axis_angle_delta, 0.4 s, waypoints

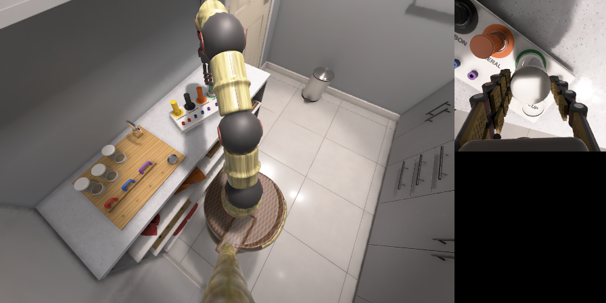R 536 -479 160, 0 1 -100, 34 -94 -1, 56. Base. Camera 10 134 795, 25 -37 -89, -83 -55 0

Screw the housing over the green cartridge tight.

position: 0.1 -0.1 -0.1; rotation: 0.00 0.00 -1.00 52.6; gripper: 5.0
base: 0.0 0.0 0.0
